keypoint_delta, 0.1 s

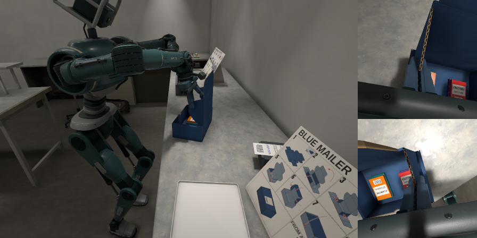R 49 364 806, 20 98 -9, -41 0 -91, 2. L 114 385 1003, 65 73 -21, -32 1 -95, 2. Base. Camera 551, -2 47 88, 100 4 0

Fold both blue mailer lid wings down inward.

R486508513515495489517496498 L484515492519486507515486499 B500500500
